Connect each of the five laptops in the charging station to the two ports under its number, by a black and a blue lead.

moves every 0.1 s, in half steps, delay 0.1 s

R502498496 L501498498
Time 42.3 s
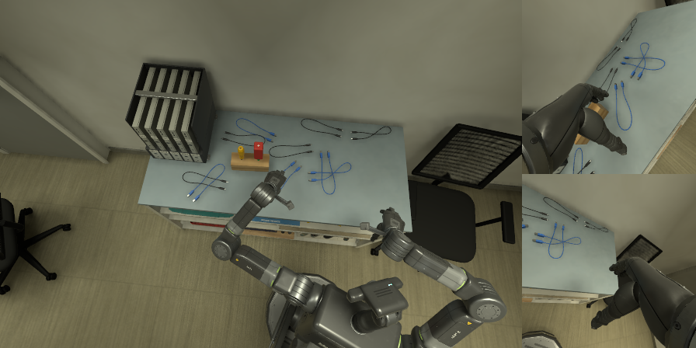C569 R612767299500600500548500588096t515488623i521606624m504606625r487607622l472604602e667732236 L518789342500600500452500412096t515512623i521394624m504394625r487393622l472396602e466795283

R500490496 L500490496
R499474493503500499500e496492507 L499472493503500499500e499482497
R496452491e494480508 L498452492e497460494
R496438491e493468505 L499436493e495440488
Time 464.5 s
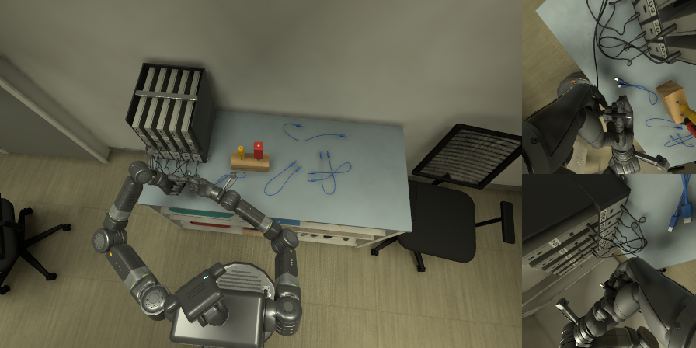C569 R419786354415451520463582545000t518537605i519557607m506545563r490542556l478541551e527815288 L422790348592539503539408504020t516478606i517429607m506456576r490458562l478460559e353782286

Lm500500498r500500502
Lr500500502
L498494499t502502500
L485490499t502501500
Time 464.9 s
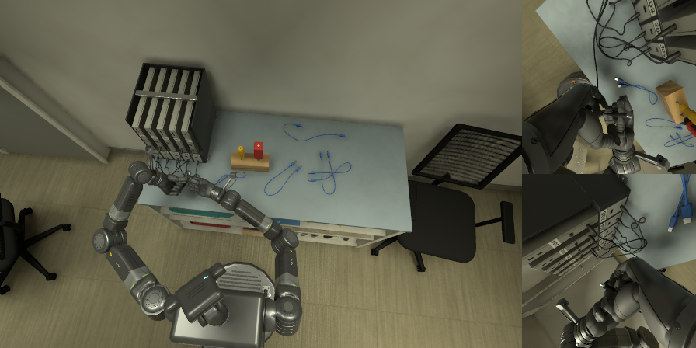C569 R419786354415451520463582545000t518537605i519557607m506545562r490543556l478542551e527815288 L421790349592539503539408503022t517481606i517430607m506456574r490459565l478460559e353782286

L468482496t502500501r500501501
L454478496t499497501
L460478494t499496500
L477486497
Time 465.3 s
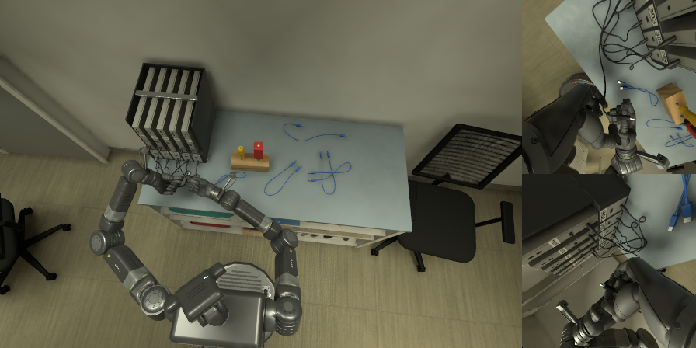C569 R418786354415451520464582545000t518537605i519557607m506545562r490543556l478542551e527815288 L414787348592539503539408504020t517478606i517430607m506456574r490460566l478460559e351780284

Lt499498500
hold
hold
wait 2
L506502497522500498500
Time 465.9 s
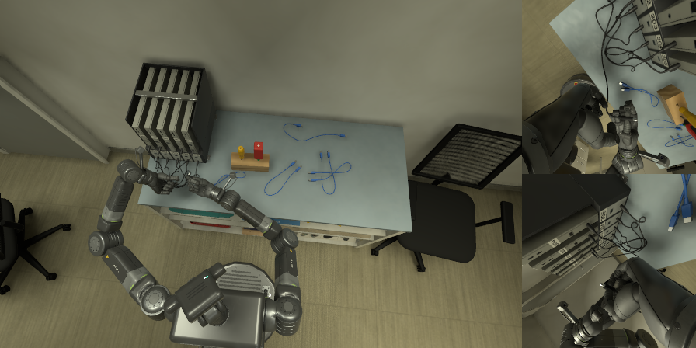C569 R418786354415451520464582545000t518537605i519557607m506545562r490543556l478542551e527815288 L413787348592539503539408504018t517476607i517430607m506456574r490460566l478460559e350780284

L511506497545500497500
L510508494559502495500
Ri502489494 L510506494562502495500
L512506495560500494500
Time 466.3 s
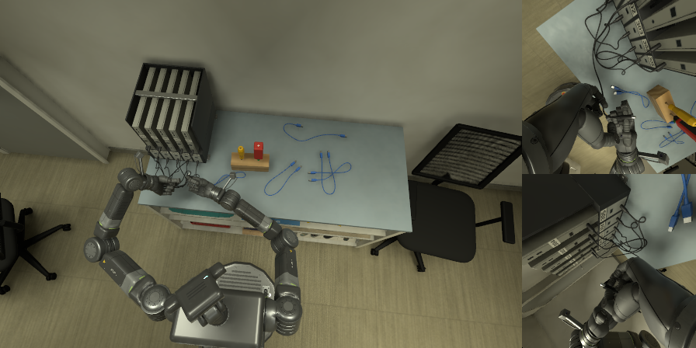C569 R418786354415451520464582545000t518537605i519557607m506545562r490543556l478542551e527815288 L415788348593534514537411473018t517476607i517430607m506456574r490460566l478460559e343783273

L512506495557500494500
L509502496539500496500
hold
L503498499
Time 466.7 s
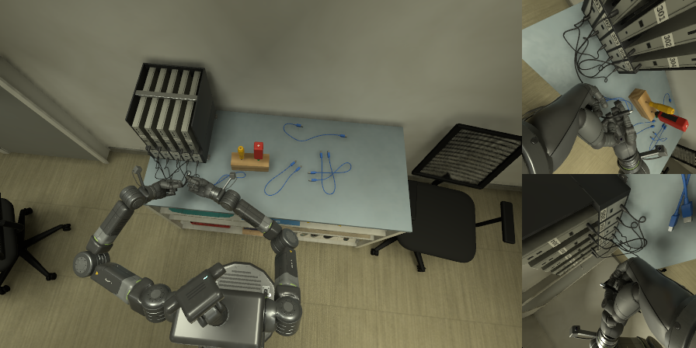C569 R418786354415451520464582545000t518537605i519557607m506545562r490543556l478542551e527815288 L416789348594526522534420450018t517476607i517430607m506456574r490460566l478460559e338784264

L503498499500500500500
hold
L512500499
L531504505
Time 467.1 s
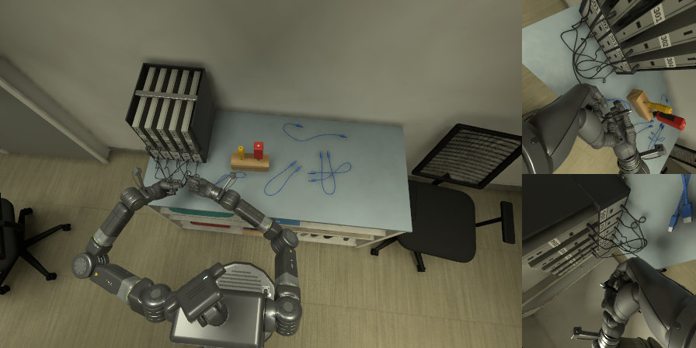C569 R418786354415451520464582545000t518537605i519557607m506545562r490543556l478542551e527815288 L417789348594526522534420450018t517476607i517430607m506456574r490460566l478460559e338784264

L539508507
L531506505
L513502500
hold
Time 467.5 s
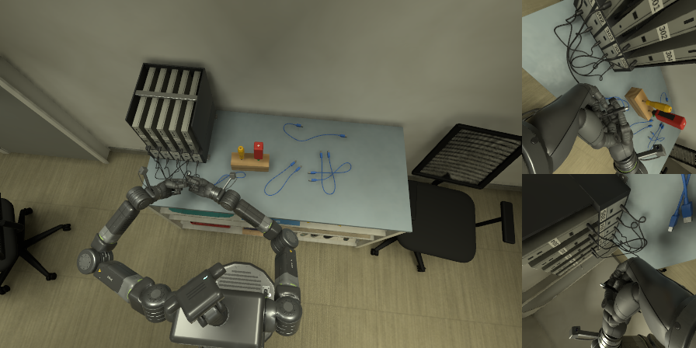C569 R419786354415451520464582545000t518537605i519557607m506545562r490543556l478542551e527815288 L422791350594526522534420450018t517476607i517430607m506456574r490460566l478460559e341786268

Lr500500501
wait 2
Lt500498500i500502501
Lt501495500i501504501
Li501505501
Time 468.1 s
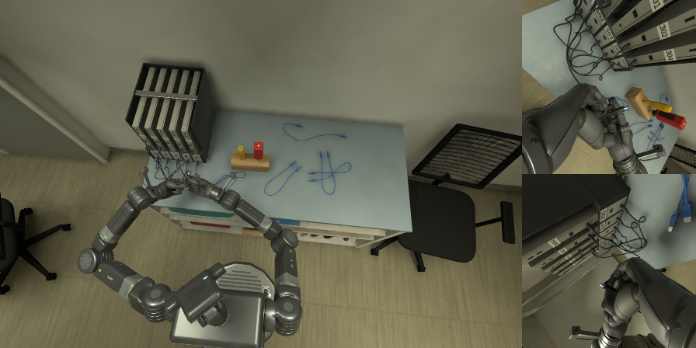C569 R418786354415451520464582545000t518537605i519557607m506545562r490543556l478542551e527815288 L422791350594526522534420450017t517476607i517431608m506456574r490460566l478460559e341786268

Li501505500
Lt500498500i500506500
Li500506500
Lt500498500i500505500
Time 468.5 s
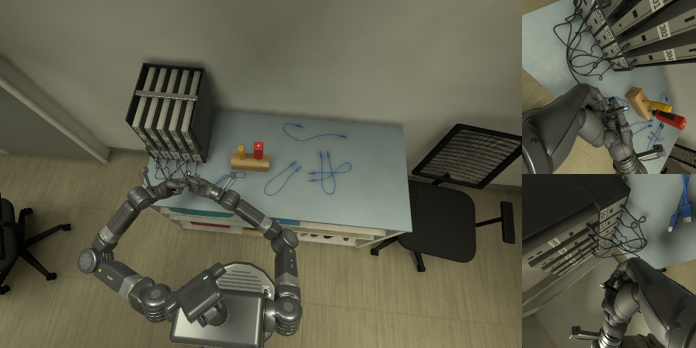C569 R419786354415451520464582545000t518537605i519557607m506545562r490543556l478542551e527815288 L422791350594526522534420450009t517471607i518438608m506456574r490460566l478460559e341786268

Rt502509496i502489493 Lt500497500i501506500
Lt500496500i501506500
Lt500496500i501506500
Lt500496499i500506499
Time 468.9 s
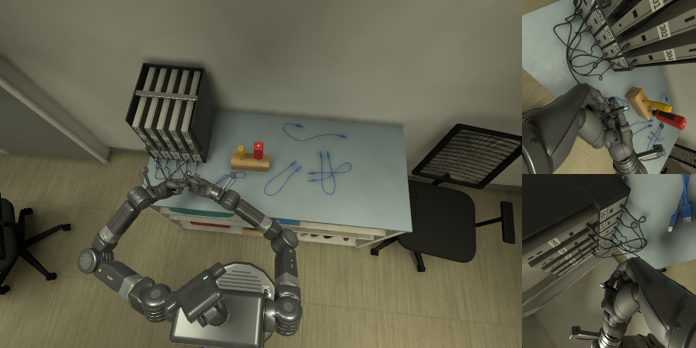C569 R418786354415451520464582545000t518537606i519557607m506545562r490543556l478542551e527815288 L422791350594526522534420450002t517467607i519444609m506456574r490460566l478460559e341786268

Lt500496499i500501499
hold
Lt501499499i501504498r500500499
Lt501495497i502509496m500500498r500500497l501500498
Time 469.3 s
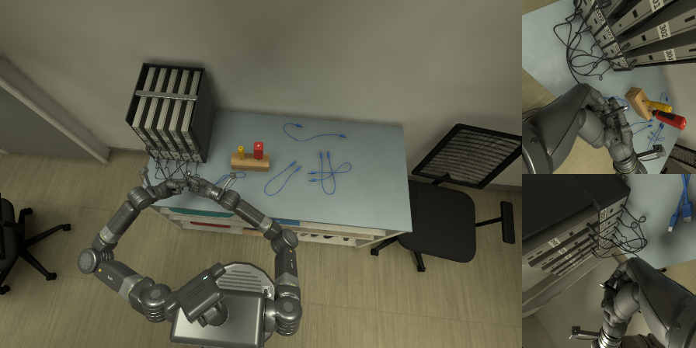C569 R418786354415451520464582545000t518537606i519556607m506545562r490543556l478542551e527815288 L422791350594526522534420450000t517464606i519446608m506457574r490460566l478460559e341786268

Lt501491494i502512493m500500497
Lt501489494i502512492m500500497r500500497l501500497
Li501512492m500500497r500500497
Lm500500497l500500498
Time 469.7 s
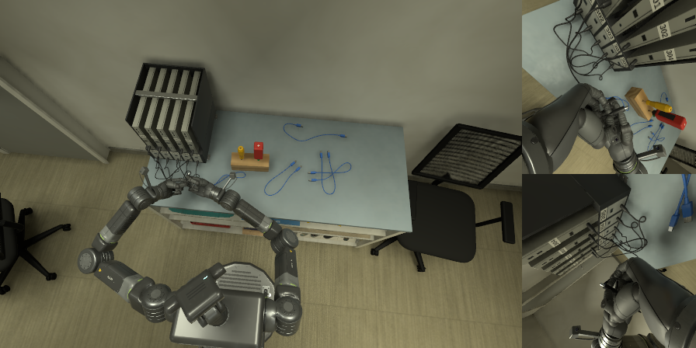C569 R418786354415451520464582545000t518537606i519556607m506545562r490543556l478542551e527815288 L422791350594526522534420450000t518464605i520448608m506456571r490460563l479460557e341786268

Lm500500497r500500497l500500498
Lm500500497l500500498
Lm500500497r500499497l500499498
hold
Rt500505498i501494497 Lm500500497r500499497l500499498
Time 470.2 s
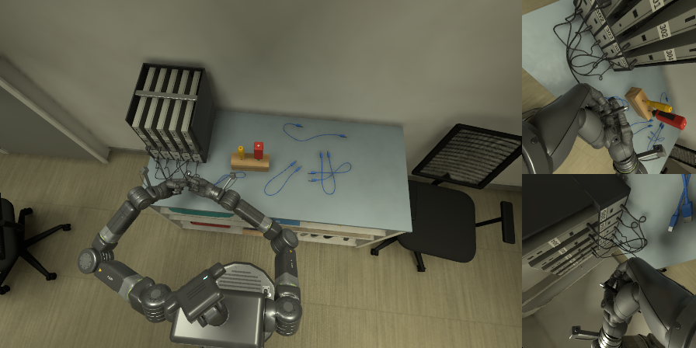C569 R418786354415451520464582545000t518537606i519556607m506545562r490543556l478542551e527815288 L422791350594526522534420450000t518464605i520448608m506456566r490459559l478459553e341786268

Rt500501500i500499500
Rt500499500i500501500
Rt500499500i500502500 Lm500499498r500499498l500499499
Rt500498499i500502499
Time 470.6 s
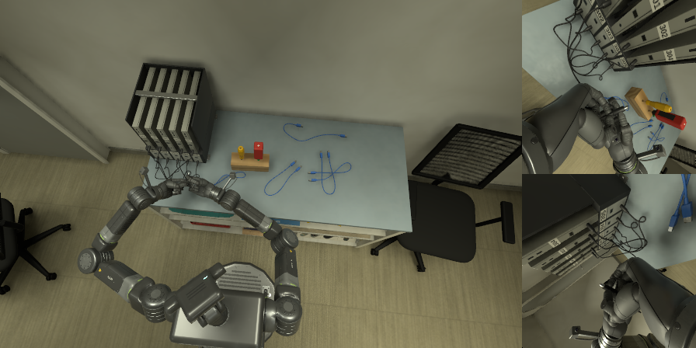C569 R418786354415451520464582545003t518534607i519558607m506545562r490543556l478542551e527815288 L422791350594526522534420450000t518464605i520448608m506456563r490458557l478458552e341786268

Rt500498500i499503500
Rt500493499i499507500m500499504r500498503l501498502
Rt499492500m500498507r500499503l500499503
Rt499495500m500499508r500498506l501498506
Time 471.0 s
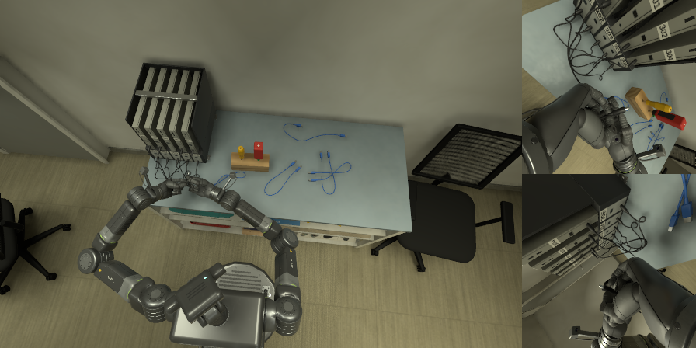C569 R418786354415451520464582545011t518528606i518564607m506544566r490542558l478541553e527815288 L422791350594526522534420450000t518464605i520449607m506455562r490458556l478458551e341786268

Rt500499500m500499507r500499504l500500504
Rt500502500m500500505l500500502
Rr500500502l500500502
R506500497i500501500r500500502
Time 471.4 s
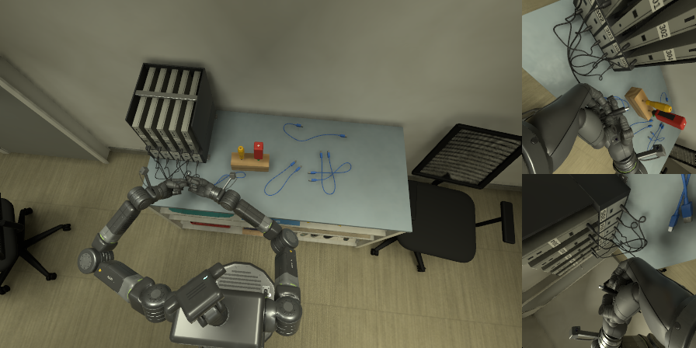C569 R418786354415451520464582545012t518528606i518565607m506543573r490541562l478540557e527815288 L422791350594526522534420450000t518464605i520449607m506455562r490458556l478458551e341786268

R512504495m500500501r500500502
R527512492r500500502l500500501 L497494501
R545522488499498497500 L487488502
R556532489490494485500r500500502e560492498 L470490509499496511500
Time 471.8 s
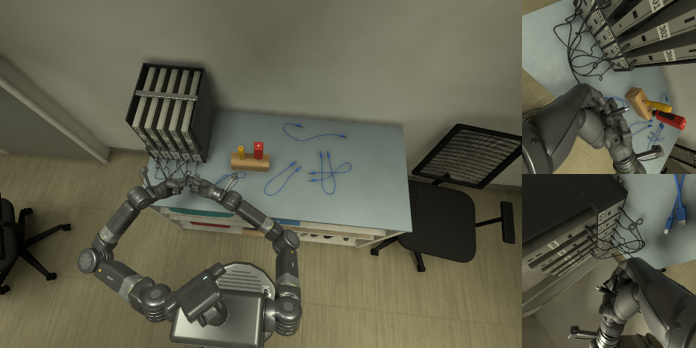C569 R423789353415451520464582544012t518528606i518566607m506543574r490541565l478540559e531817287 L421790350594526522534420450000t518464605i520449607m506455562r490458556l478458551e341786268

R557536492476490469500r500499501l501499501e561462517 L450500521495488527500e501480512
R547534498465486456500e546434533 L435514533492480545500
R534530500458484451500 L429528539488476557500
R524526502462484452500 L429536544487474563500
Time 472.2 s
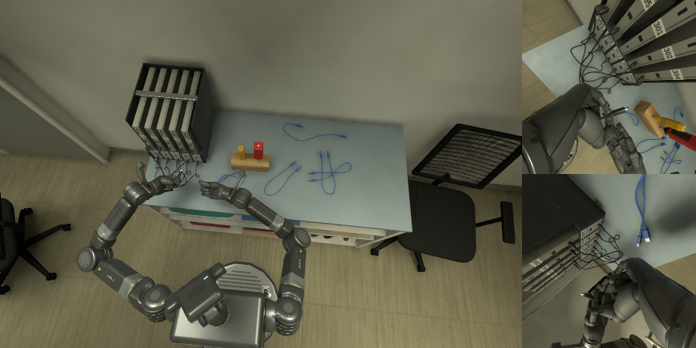C569 R431797353405478520483596524012t518528606i518566607m506543574r490540566l479539559e540808291 L409793356582549530557429459000t518463605i520449607m506455562r490458556l478458551e342782272

R518518500471488462500 L431540545487472566500
R512510499481492476500 L437538550488472564500
R507504499490496488500 L444538554489474558500
L458534561492480545500
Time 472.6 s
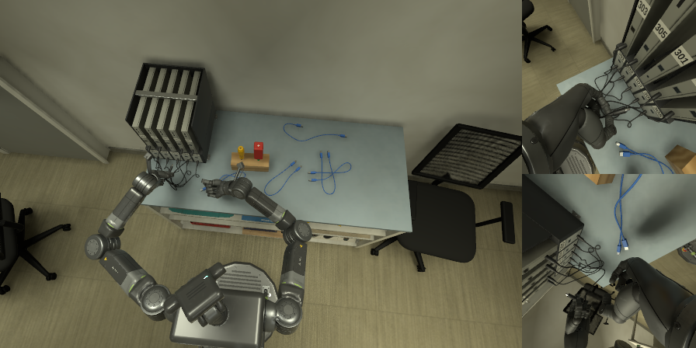C569 R434801353401499516501600509012t518528606i518566607m506543574r490540566l479539559e539799296 L394803367546581536589459478000t518463605i520449607m506455562r490458556l478458551e350781283

L477526565496486529500
R499496497 L495518565498492517500
L503512558
L507506547
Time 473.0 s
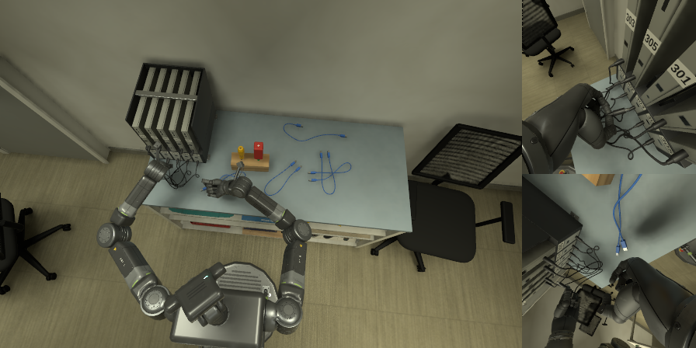C569 R433801353401499516501600509012t518528606i518566607m506543574r490540566l479539559e539799296 L392807380536586536593468483000t518463605i520449607m506455562r490458556l478458551e359781292

L506500535
L505496521
L504496509
hold
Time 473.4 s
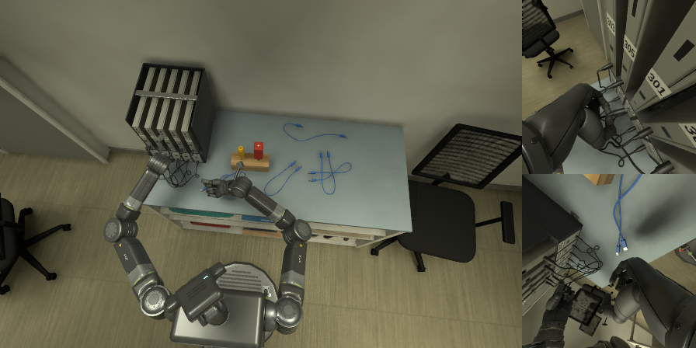C569 R433801353401499516501600509012t518528606i518566607m506543574r490540566l479539559e539799296 L392807384536586536593468483000t518463605i520449607m506455562r490458556l478458551e362781295

hold
hold
L503496499501494498500
L502496501501488494500
L504496502501486494500e506496506
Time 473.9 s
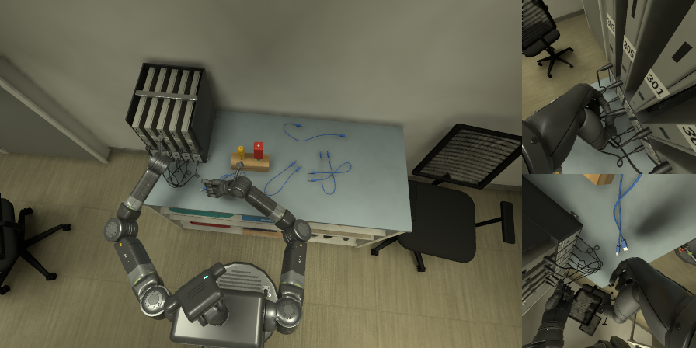C569 R433801353401499516501600509012t518528606i518566607m506543574r490540566l479539559e539799296 L393807384536585538593467486000t518463605i520449607m506455562r490458556l478458551e363781296

L504498502501484494500
L504496502501484494500
L504498502501486494500
L504498502500490496500
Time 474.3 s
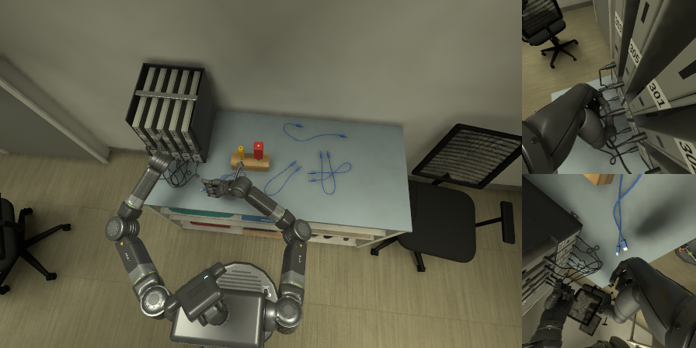C569 R433801353401499516501600509012t518528606i518566607m506543574r490540566l479539559e539799296 L393807385536583542593463496000t518463605i520449607m506455562r490458556l478458551e364781297

L503498499
hold
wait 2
L502496501
L502496505
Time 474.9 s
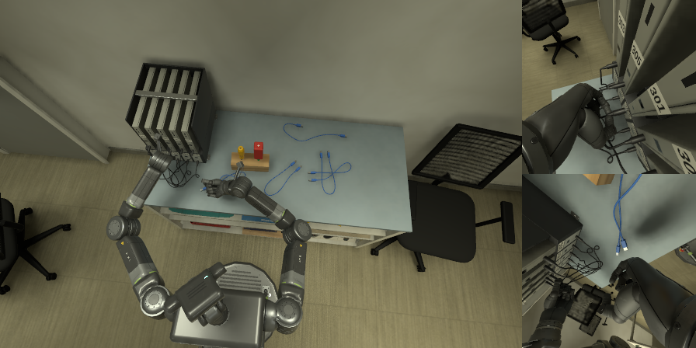C569 R433801353401499516501600509012t518528606i518566607m506543574r490540566l479539559e539799296 L393807385535583543592462497000t518463605i520449607m506455562r490458556l478458551e365781297

L502496508
L503496506
L503496506
L503496506
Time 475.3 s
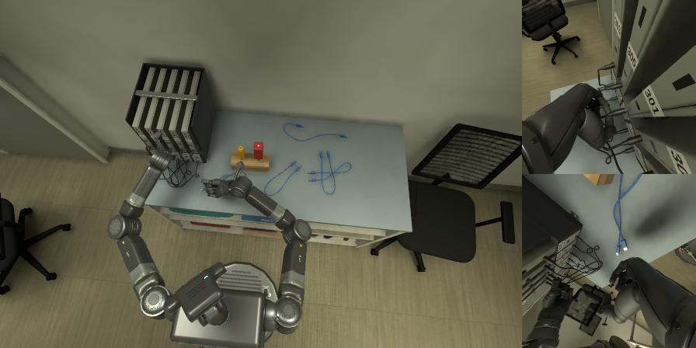C569 R433801353401499516501600509012t518528606i518566607m506543574r490540566l479539559e539799296 L393807387535583542593462497000t518463605i520449607m506455562r490458556l478458551e366781298

L503494506
L505494507
hold
L504494505
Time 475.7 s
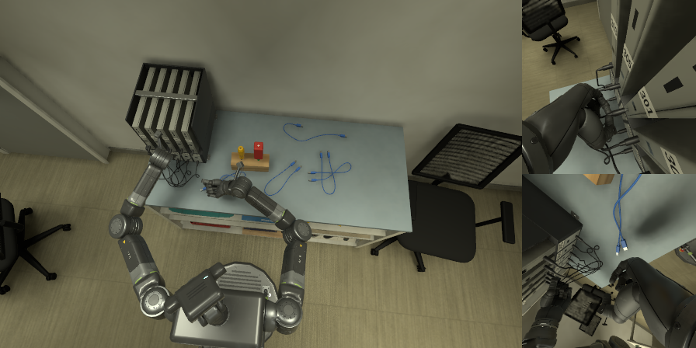C569 R433801353401499516501600509012t518528606i518566607m506543574r490540566l479539559e539799296 L393807388535583542593462497000t518463605i520449607m506455562r490458556l478458551e367780299

hold
hold
hold
L503494504
L503492506
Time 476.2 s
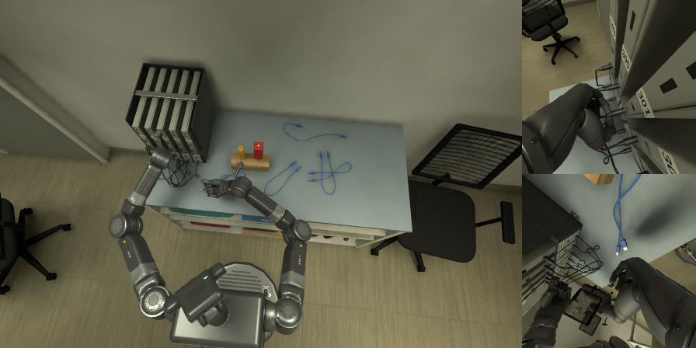C569 R433801353401499516501600509012t518528606i518566607m506543574r490540566l479539559e539799296 L393807388535583542593462497000t517463605i520448607m506455562r490458556l478458551e368780299

L503494506
L506498506
L506498506
R503498499
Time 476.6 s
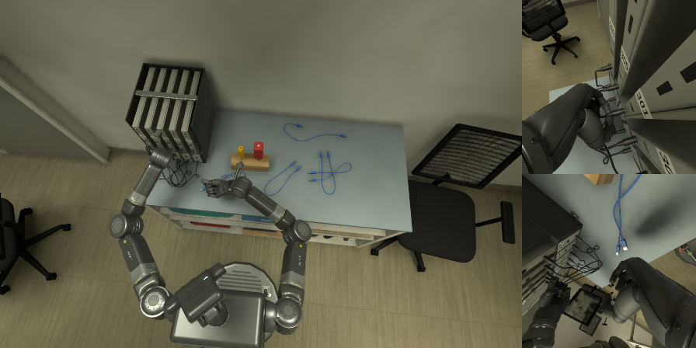C569 R433801353401499516501600509012t518528606i518566607m506543574r490540566l479539559e539799296 L393807389535583542593462497000t517463605i520448607m506455562r490458556l478458551e368780299

hold
hold
L506494510
L508496515
L509496521
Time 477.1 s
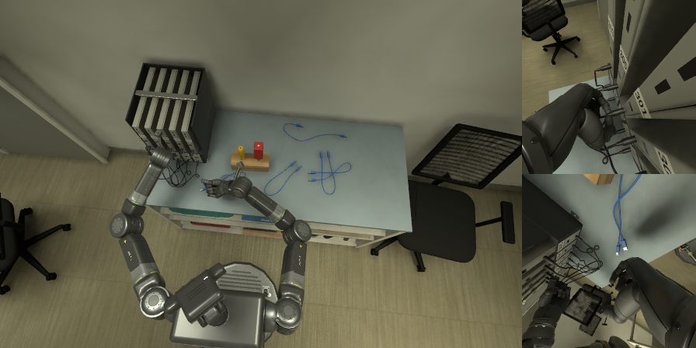C569 R433801353401499516501600509012t518528606i518566607m506543574r490540566l479539559e539799296 L394807390535583542593462498000t517463605i520448607m506455562r490458556l478458551e369780300

L510498519
L511496517
hold
L505496507
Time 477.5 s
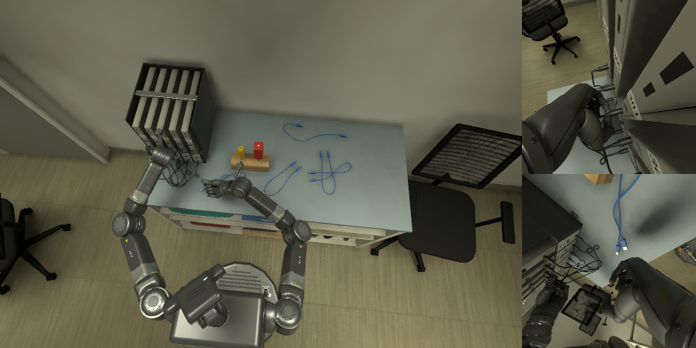C569 R433800352401499516501600509012t518528606i518566607m506543574r490540566l479539559e539799296 L394807391535583543593462498000t515462603i520448607m506455562r490458556l478458551e371780301

L502496501
L500498496
L500498491
hold
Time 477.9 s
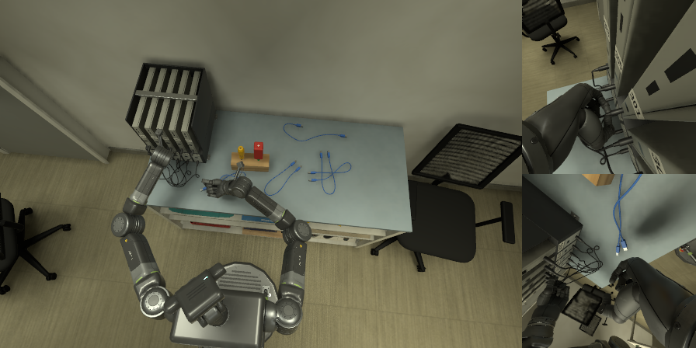C569 R434801353401499516501600509012t518528606i518566607m506543574r490540566l479539559e539799296 L394807390535583543593462497000t516462604i520449607m506455562r490458556l478458551e369780300

L501496494
Lt502493498i501510494r499499500
Lt502496500i501507497l500500499
Lt501497500i500506497
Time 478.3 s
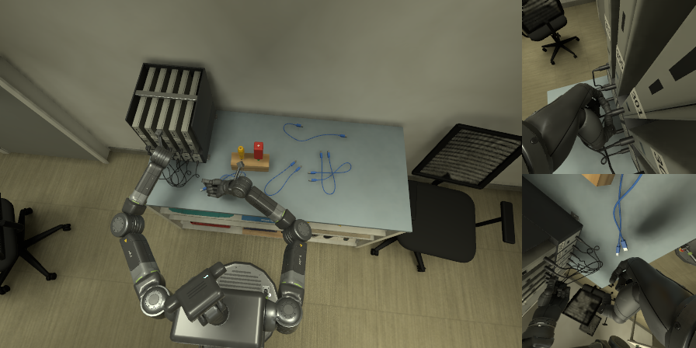C569 R434801353401499516501600509012t518528606i518566607m506543574r490540566l479539559e539799296 L394807390535583542592462497000t517463604i521448608m506455562r490457556l478458551e368780300

hold
hold
R523494494506494497500 Lt501495499
R549490490514486491500 Lt501498500i501502497m500500502r500500502l501501501
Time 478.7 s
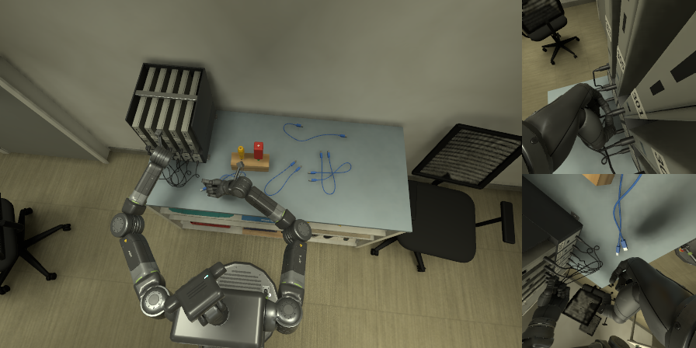C569 R434801353401500515501600510012t518528606i518566607m506543574r490540566l479539559e539799296 L394807390535583542592462497000t517463605i519448609m506455562r489457556l478458550e368780300

R585482484525476484500 Lt500504501i499493499m500501505r501502506l501501503
R607478478531468480500 Lt500508503i498487499m500501510l501502506
R624476476537462477500e587470476 L501498498t500508501i498487499m500501506r500502507
R630476474540460476500e590468471 Li499489500r500501505
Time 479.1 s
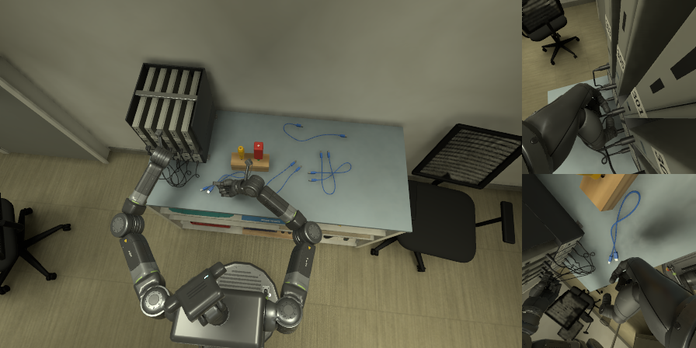C569 R456797348401513494510594533012t518528606i518566607m506543574r490540566l479539559e553796292 L394807390536583542592462497009t517471607i518437607m506457570r490459563l478460556e369780300

R630474472540460476500 Li499492500m500500503r500501503l500500502
R626474472540460476500 Li499493500m500500506r500500502l500500502
R626474472540460476500
R624476471540460476500 Lm499499505l500500502
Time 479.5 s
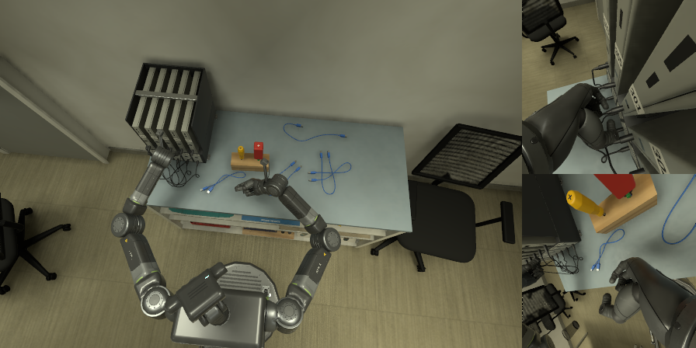C569 R481794342408532476512580559012t518528606i518566607m506543574r490540566l479539559e569790285 L395807390536583542593462496012t517472606i518433607m507457575r490460566l478460558e369780300

R623474473538462475500 Li499497501
R616476474537464477500
R591480478530470482500 Ll501501501
R564486482521478486500 Li499498501m500499501
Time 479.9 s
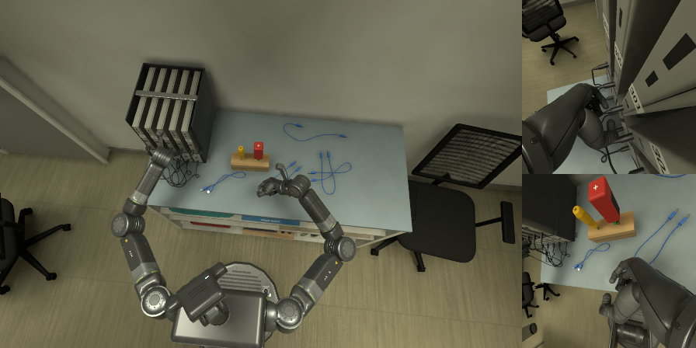C569 R502791338421550466507563577012t518528606i518566607m506543574r490540566l479539559e580786277 L395807390536583542593462496012t517472606i517433608m506457576r490460566l479461560e369780300

R532492490511488492500
R512494495 Li499499500m500499500
Li499499500
L492496498
L489488494i499499500m501500500
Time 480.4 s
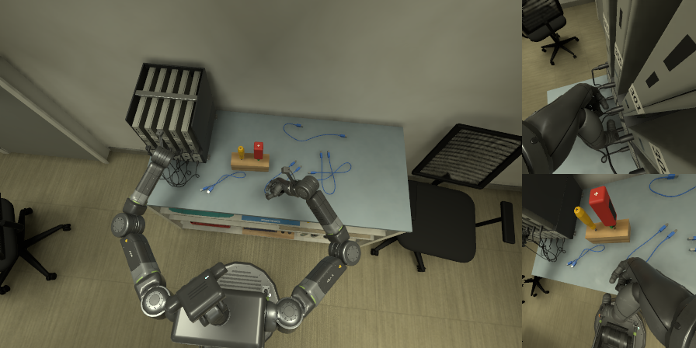C569 R505790337423553465506560580012t518528606i518566607m506543574r490540566l479539559e582785276 L395807390536583542593462496012t517472606i517434608m506456575r490460566l479461560e369780300

L485476485
L477458472502502501500
L469446452505508503500m500500499e452482470
L473458424510524507500i499500500e425492444
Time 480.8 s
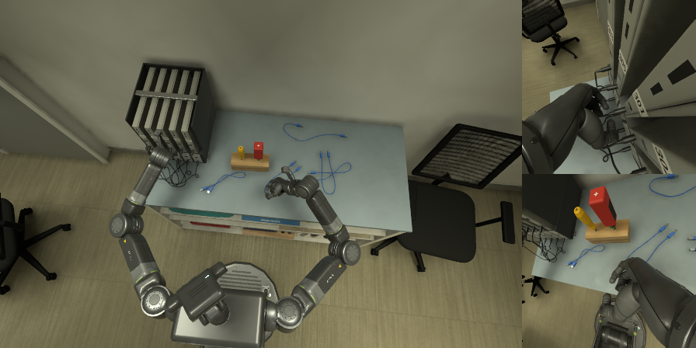C569 R505790337423553465506560579012t518528606i518566607m506543574r490540566l479539559e582785276 L392802387536583542593463496013t517472606i517433608m507456575r490460566l479461560e364778297

L480476401511540513500i500502499e409500420
L493486399513556518500
L500482411512564520500i500501500
L510478435512568520500
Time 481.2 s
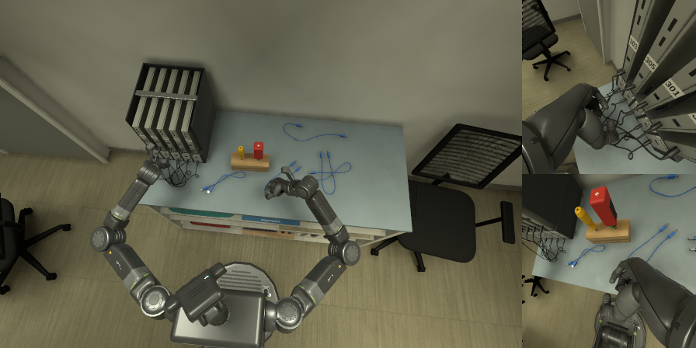C569 R505790337423553465506560580012t518528606i518566607m506543574r490540566l479539559e582785276 L389797369539583539591473467012t517472606i517434607m507456574r490460566l479461560e347778281

L515474456509568521500
L520470475509570521500
L522466484508568520500
L524466488508570520500
